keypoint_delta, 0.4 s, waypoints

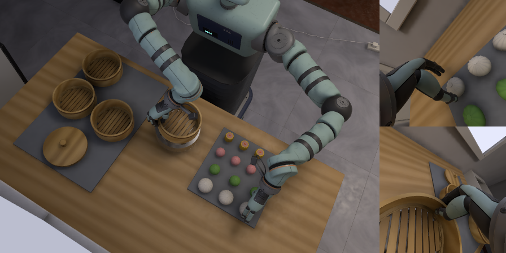R -37 1009 508, 0 100 0, -97 0 -26, 0, tips 13 32 104, 18 43 105, 4 42 105. L 267 1054 237, 0 100 0, 50 0 86, 62, tips 13 -2 105, 18 -76 106, 4 -77 105. Base. Camera 1916, 6 89 44, 100 -7 0

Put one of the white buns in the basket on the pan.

R500504501502500500494500496t506536476i498475484m501487492 L500517502503499505498499497t500500500i500500500m500500500 B500500500
